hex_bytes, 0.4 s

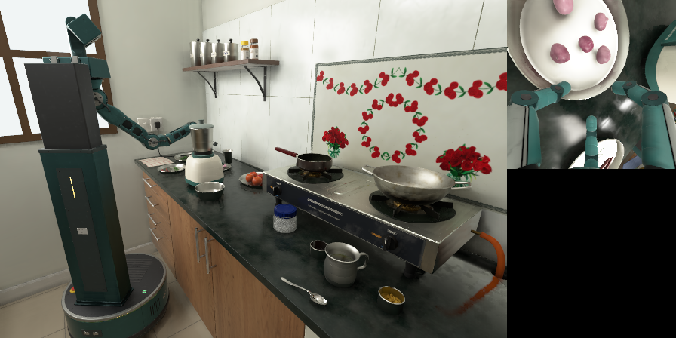R -316 469 1591, 14 89 -43, -51 -31 -80, 72, tips 0 -45 152, 38 22 152, -38 22 153. Base. Camera 503, 0 30 95, 100 0 0

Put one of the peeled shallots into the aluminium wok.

684812777800800800837800800800800800800800800800800800800
